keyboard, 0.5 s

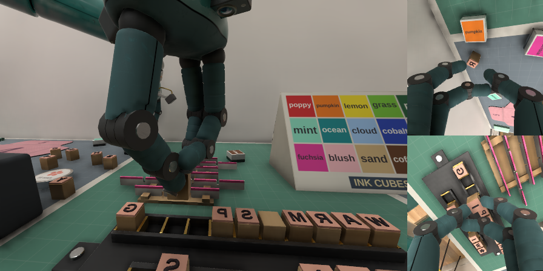R -16 48 115, 1 100 5, 48 -5 87, 0, tips 0 -14 145, 12 14 147, -12 -11 127. L -189 57 471, -30 91 30, -34 19 -92, 7, tips 0 21 145, 12 -20 146, -12 13 126. Base. Camera 124, 0 19 98, 100 0 0

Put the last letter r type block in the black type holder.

R> a9 f6 s5 e2 L> a4 f3 w5 x1
